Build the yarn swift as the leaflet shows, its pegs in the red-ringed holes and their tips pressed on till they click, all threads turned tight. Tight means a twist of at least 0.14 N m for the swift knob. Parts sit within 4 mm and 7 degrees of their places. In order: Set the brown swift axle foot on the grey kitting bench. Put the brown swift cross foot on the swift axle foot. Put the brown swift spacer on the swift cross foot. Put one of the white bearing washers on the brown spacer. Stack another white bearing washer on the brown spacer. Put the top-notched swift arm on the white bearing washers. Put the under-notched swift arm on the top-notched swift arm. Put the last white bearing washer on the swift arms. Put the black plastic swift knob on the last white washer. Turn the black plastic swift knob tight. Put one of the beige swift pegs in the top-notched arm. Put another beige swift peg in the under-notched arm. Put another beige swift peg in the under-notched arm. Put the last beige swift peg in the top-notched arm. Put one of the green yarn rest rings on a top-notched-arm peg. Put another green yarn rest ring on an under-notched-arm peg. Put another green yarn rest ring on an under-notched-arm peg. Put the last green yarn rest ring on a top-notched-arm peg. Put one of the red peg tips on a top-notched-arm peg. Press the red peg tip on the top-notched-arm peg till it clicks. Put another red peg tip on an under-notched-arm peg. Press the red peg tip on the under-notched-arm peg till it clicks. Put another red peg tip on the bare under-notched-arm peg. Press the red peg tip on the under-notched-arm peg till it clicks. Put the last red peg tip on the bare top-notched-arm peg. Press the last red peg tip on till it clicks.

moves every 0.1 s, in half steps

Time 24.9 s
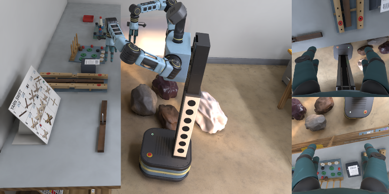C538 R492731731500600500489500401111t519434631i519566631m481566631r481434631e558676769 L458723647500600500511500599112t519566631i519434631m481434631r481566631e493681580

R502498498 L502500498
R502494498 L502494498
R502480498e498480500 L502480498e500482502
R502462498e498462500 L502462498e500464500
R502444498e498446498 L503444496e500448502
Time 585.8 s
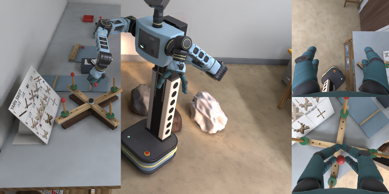C538 R442737581464591523553499585000t519495630i519508630m481519631r481483631e447679649 L551690515487588454401484497112t519566631i519434631m481434631r481566631e611688564

B505544544
B504536536
B503525525
B502512513
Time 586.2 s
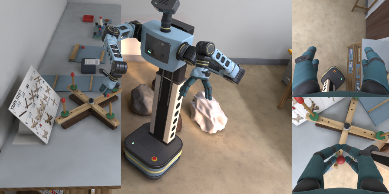C538 R460737561462590519544500590000t519495630i519508630m481519631r481483631e459678627 L576689506491588453402483487112t519566631i519434631m481434631r481566631e632688560

hold
hold
hold
hold
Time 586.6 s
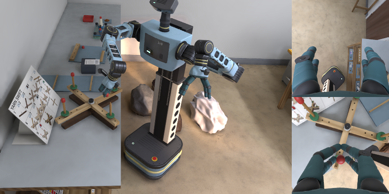C538 R458737563463591519544500590000t519495630i519508630m481519631r481483631e459678626 L574688507492588452402484487112t519566631i519434631m481434631r481566631e633688560

hold
hold
hold
hold
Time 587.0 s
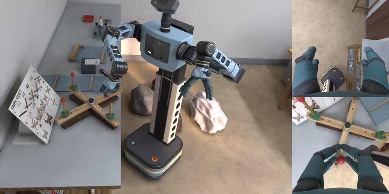C538 R459737562462591519544500590000t519495630i519508630m481519631r481483631e460679625 L575689506491588453402484487112t519566631i519434631m481434631r481566631e633688560

hold
hold
hold
hold
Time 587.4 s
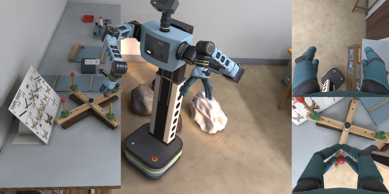C538 R459737562462591519544500590000t519495630i519508630m481519631r481483631e460679625 L575689506491588453402484487112t519566631i519434631m481434631r481566631e633688560

hold
hold
hold
hold
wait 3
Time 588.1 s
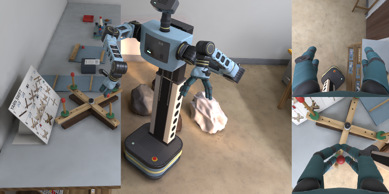C538 R459737562462591519544500590000t519495630i519508630m481519631r481483631e460679625 L575689506492588453402484487112t519566631i519434631m481434631r481566631e633688560

hold
hold
Ri500496499
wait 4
R513506488
R523512474
R531516465
R529516467
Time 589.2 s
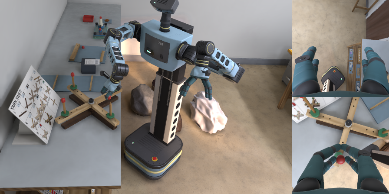C538 R462738558463591519544499590000t519495630i519508631m481519631r481483631e465681622 L575689506492588453402484487112t519566631i519434631m481434631r481566631e633688560

R521518478
R510516490498500502500
R502512500
hold
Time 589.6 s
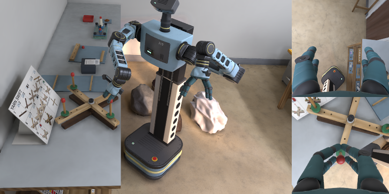C538 R465741555462590519544500590000t519495630i519508631m481519631r481483631e470684620 L575689506492588453402484487112t519566631i519434631m481434631r481566631e633688560

R499502504
hold
hold
hold
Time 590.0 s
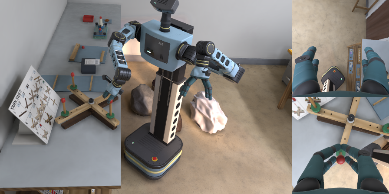C538 R464742555462591519544500590000t519495630i519508631m481519631r481483631e470684620 L575689506491588453402484487112t519566631i519434631m481434631r481566631e633688560

hold
hold
R498496508
hold
R500498508
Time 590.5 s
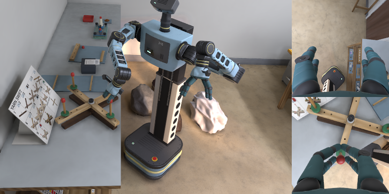C538 R464741555462591519544500590000t519495630i519508631m481519631r481483631e470684620 L575689506492588453402484487112t519566631i519434631m481434631r481566631e633688560

hold
hold
hold
R500502502
R500504500i500497499
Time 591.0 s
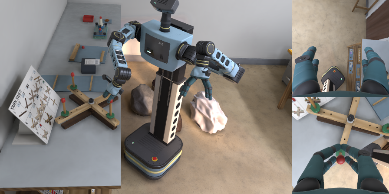C538 R464742555462591519544500590000t519495630i519508631m481519631r481483631e469684620 L575689506492588453402484487112t519566631i519434631m481434631r481566631e633688560

R500506500
R500506502
hold
hold
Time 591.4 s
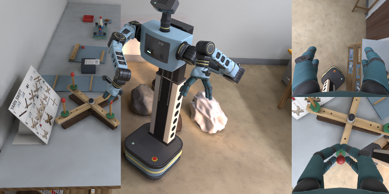C538 R464743555462591519544500590000t519495630i519508631m481519631r481483631e470684620 L575689506492588453402484487112t519566631i519434631m481434631r481566631e633688560

hold
hold
hold
hold
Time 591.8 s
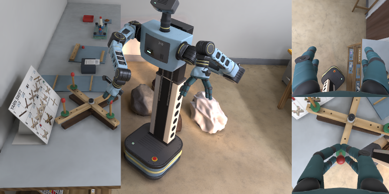C538 R464743555462591519544500590000t519495630i519508631m481519631r481483631e470684620 L575689506492588453402484487112t519566631i519434631m481434631r481566631e633688560

hold
hold
R501500504
R501502504
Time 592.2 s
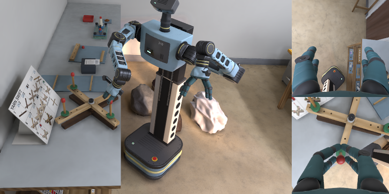C538 R464743555462591519544500590000t519495630i519508631m481519631r481483631e470684620 L575689506492588453402484487112t519566631i519434631m481434631r481566631e633688560

hold
hold
R499500504
hold
hold
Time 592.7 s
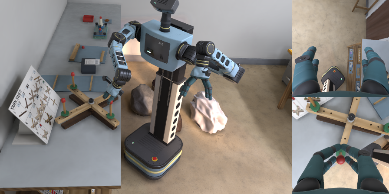C538 R465743555462591519544500590000t519495630i519508631m481519631r481483631e470685620 L575689506492588453402484487112t519566631i519434631m481434631r481566631e633688560

hold
Rt500496500i500502499m500498499r500502499
Rt500485501i500512500m500503500r500496500
Rt500479500i500518500m500506500r500492500
Rt500482500i500516501m500506500r500492500
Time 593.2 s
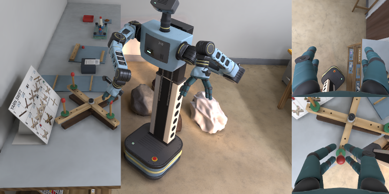C538 R464743555462591519544500590024t519480631i519520631m481522631r481478631e470685620 L575689506492588453402484487112t519566631i519434631m481434631r481566631e633688560

Rt500490500
Rt500497500
hold
R499500504t500501500i500501500
R499508506497500493500i500499500
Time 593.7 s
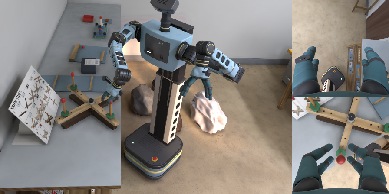C538 R464743555462591519544500590036t519474631i519526631m481526631r481474631e470685620 L575689506492588453402484487112t519566631i519434631m481434631r481566631e633688560

R497518505494500487500
R496526507492500480500i500499500
R496530507488500477500
R496532509488500477500
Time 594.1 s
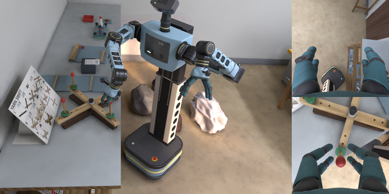C538 R464748555472595514544500590034t519475631i519525631m481526631r481474631e465686622 L575689506491588453402484487112t519566631i519434631m481434631r481566631e633688560

R496532509488500477500
R496532507488500477500
R496534507488500477500
R497536505491500482500
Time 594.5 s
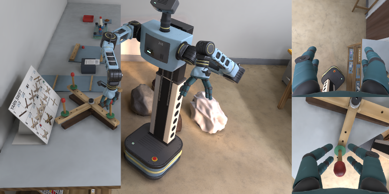C538 R464754556484598508544500590034t519475631i519525631m481526631r481474631e457688626 L575689506491588453402484487112t519566631i519434631m481434631r481566631e633688560

R497536505493500486500t500505500i500495500m500495500r500504500
R499536506496500491500
R499534504i500495500r500504500
R499524504t500505500i500495500m500495500r500504500
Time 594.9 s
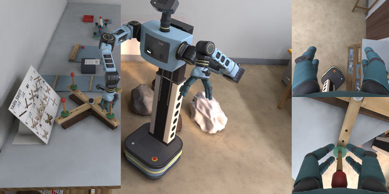C538 R464760556489599506544500590025t519479631i519521631m481521631r481478631e455691627 L575689506491588453402484487112t519566631i519434631m481434631r481566631e633688560

R501514504t500505500i500495500m500496500r500504500
Ri500495500m500496500r500504500
Rt500505500i500495500m500496500r500504500
Rt500505500i500495500m500496500r500504500
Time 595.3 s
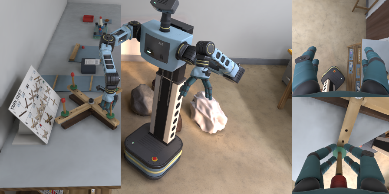C538 R464761556489599506544500590014t519485631i519515631m481517631r481482631e455692627 L575689506492588453402484487112t519566631i519434631m481434631r481566631e633688560

Rt500505500i500495500m500496500r500504500
Rt500505500i500495500m500496500r500504500
Rt500505500i500495500m500496500r500504500
Rt500505500i500495500m500496500r500504500
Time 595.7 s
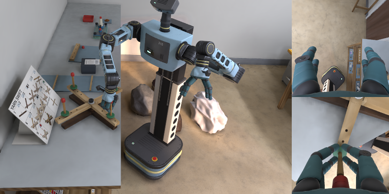C538 R464761556489599506544500590002t519491631i519510631m481513631r481486631e455692627 L575689506492588453402484487112t519566631i519434631m481434631r481566631e633688560

Rt500505500i500495500m500498500r500499500
Rt500501500i500499500r500501500
Rt500502499i500495498m500494498r500506498
Rt500502498i500494497m500493497r500507498
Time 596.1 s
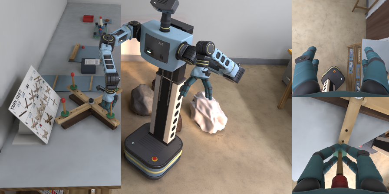C538 R464761556489599506544500590000t519493631i519507631m481512631r481486631e455692627 L575689506492588453402484487112t519566631i519434631m481434631r481566631e633688560

R500500502t500504498i500493497m500492497r500508497
R502502500502500502500t500503499i500496498m500494498r500506498
R502506500503500505500
R504510499505500507500
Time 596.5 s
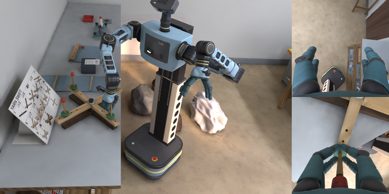C538 R464762556488599507544500590000t519494631i519507631m481511631r481486631e456693626 L575689506492588453402484487112t519566631i519434631m481434631r481566631e633688560

R504512499507500507500
R507514497507500507500
R506516499507500507500
R504516499505500505500
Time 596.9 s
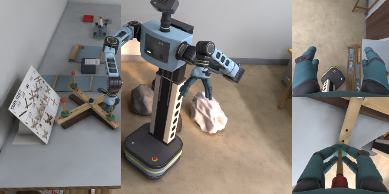C538 R465764555484598511544498590000t519494631i519507631m481511631r481486631e461694624 L575689506492588453402484487112t519566631i519434631m481434631r481566631e633688560

R502516502503500505500
R502518502504500503500
R499518504504500503500
R499514504
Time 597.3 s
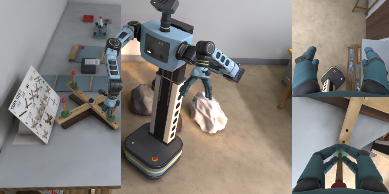C538 R465767555482598513545497589000t519494631i519507631m481510631r481487631e464696622 L575689507492588453402484487112t519566631i519434631m481434631r481566631e633688560

R499510504
Rt500502499
hold
hold
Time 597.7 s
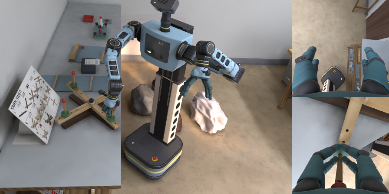C538 R465767555482597513544497590000t519494631i519507631m481510631r481487631e465697622 L575689507491588453402484487112t519566631i519434631m481434631r481566631e633688560

hold
hold
R501506504502500500500
R501506504504500501500
hold
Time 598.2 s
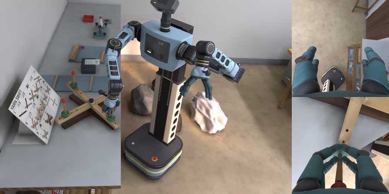C538 R465767555482597514544496589000t519494631i519507631m481510631r481487631e465697622 L575689507491588453402484487112t519566631i519434631m481434631r481566631e633688560

R499506504506500501500
Ri500497498
hold
Rt500501499
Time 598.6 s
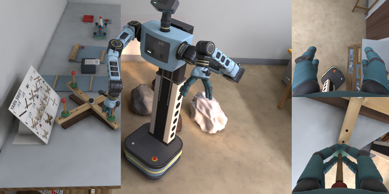C538 R465767554482597515544494589000t519494631i519507630m481510631r481487631e467697621 L575689507491588453402484487112t519566631i519434631m481434631r481566631e633688560

hold
hold
R499510504
R499516504
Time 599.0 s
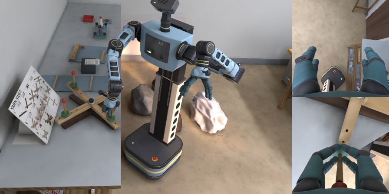C538 R465767554482597515544494589000t519493630i519507630m481510631r481487631e467697621 L575689507491588453402484487112t519566631i519434631m481434631r481566631e633688560

R499520504502500500500
R499524504
R499526504504500499500
R499526504t500502500
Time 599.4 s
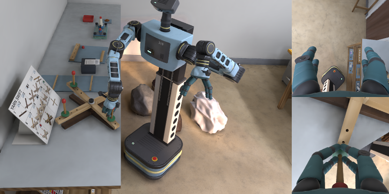C538 R465769554482597516545493589000t519493630i519507630m481511631r481487631e469699620 L575689507491588453402484487112t519566631i519434631m481434631r481566631e633688560

R499524506i500496499
R499522506t500502499
Rt500502499
hold
hold
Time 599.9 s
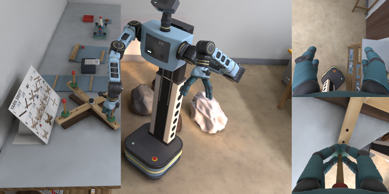C538 R465769554483597516544493589000t519494630i519507630m481511631r481487631e470700620 L575689507491588453402484487112t519566631i519434631m481434631r481566631e633688560

R499504506497500504500t500500499i500499499m500497499r500503499
R498490508491500502500t500492501i500507500m500504500r500497500
R496482509488500498500t500484501i500516501m500512500r500490500
R494474511487500493500t500483501i500518501m500514500r500488500
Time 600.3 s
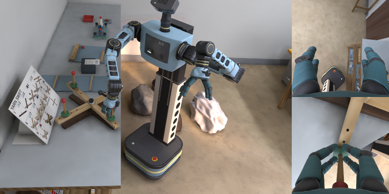C538 R465768554484598511544497590015t519483631i519515631m481517631r481483631e464697622 L575689506492588453402484487112t519566631i519434631m481434631r481566631e633688560

R493470513487500491500m500512500
R493464513490500490500t500494500m500507500
R496460511493500493500
R496456507m500501500
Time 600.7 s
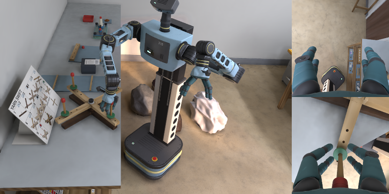C538 R464762556488599506544500590034t519475631i519525631m481526631r481475631e456693626 L575689507491588453402484487112t519566631i519434631m481434631r481566631e633688560

R499468504498500498500
hold
R501492504
hold
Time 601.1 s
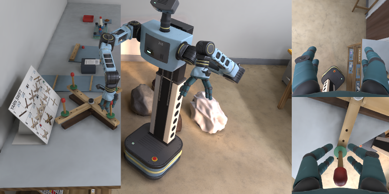C538 R464759556489599505544500590034t519475631i519525631m481526631r481475631e455691627 L575689506492588453402484487112t519566631i519434631m481434631r481566631e633688560

hold
hold
R500470502
R500438502
R499400504
